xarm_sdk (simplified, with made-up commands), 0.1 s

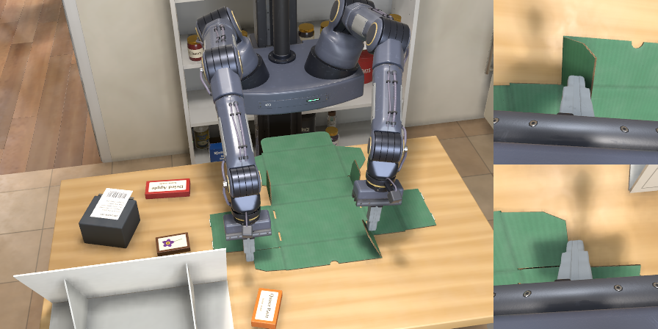R 687 -208 13, 10 0 -99, 0 -100 0, 0. L 687 102 66, 10 -11 -99, -1 -99 11, 0. Base. Camera 1828 -299 1218, -78 7 -62, 13 99 -5
right.set_servo_cartesian([687.3, -207.6, 13.4, 179.8, -5.9, 0.0])
right.set_gripper_position(0)
left.set_servo_cartesian([686.7, 101.5, 65.7, 173.8, -5.9, 0.1])
left.set_gripper_position(0)
base.move(0.0, 0.0, 0.0)

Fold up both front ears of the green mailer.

right.set_servo_cartesian([687.4, -207.2, 13.4, 179.9, -5.9, 0.0])
left.set_servo_cartesian([687.1, 80.6, 43.4, 167.7, -6.1, 0.2])
left.set_gripper_position(1)
